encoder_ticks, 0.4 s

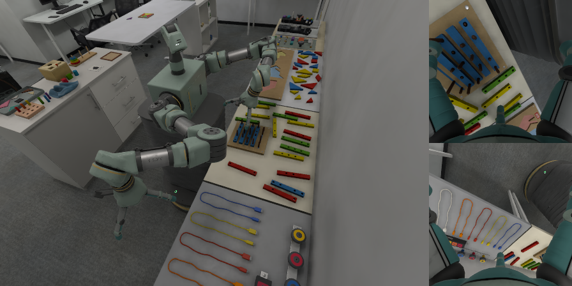R joints 105 24 66 111 26 126 -94, 165 -580 202, 0 -1 -100, 0 100 -1, 142, tips 0 -108 127, 96 55 129, -96 55 129. L joints 106 24 -95 115 -89 103 -123, 331 64 124, -33 -1 -94, -94 -1 33, 142, tips 0 101 134, 87 -51 134, -87 -50 134. Torso joints 248. Base. Camera 530 -742 838, -28 60 -75, 93 36 -5
3248,2319,2796,3308,2339,3485,976,142,0,-108,127,96,55,129,-96,55,129,3254,2319,964,3355,1035,3215,645,142,0,101,134,87,-51,134,-87,-50,134,248,0,0,2048

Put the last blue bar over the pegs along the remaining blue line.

3249,2320,2796,3310,2338,3484,975,142,0,-109,127,96,55,128,-96,55,128,3254,2320,965,3358,1035,3215,647,142,0,101,134,87,-51,134,-88,-50,133,248,-4,-86,2000
